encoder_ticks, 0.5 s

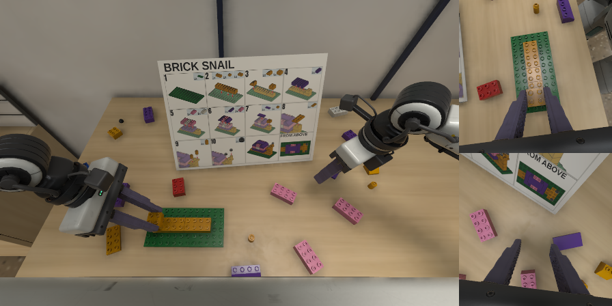R joints 45 62 -51 122 -111 89 23, 406 -263 63, 13 8 -99, 49 -87 -1, 53. L joints 90 75 -112 138 -94 54 -31, 286 175 64, 0 -42 -91, -100 1 0, 30. Torso joints 323. Base. Head 0 54. Camera 143 0 522, 58 0 -81, 0 -100 0
2559,2751,1466,3434,784,3065,2304,53,3069,2904,777,3618,979,2661,1694,30,323,0,0,2048,2048,2667

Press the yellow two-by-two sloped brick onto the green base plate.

2533,2854,1514,3275,837,3011,2275,53,3142,2894,697,3618,984,2639,1697,0,323,0,0,2048,2048,2667
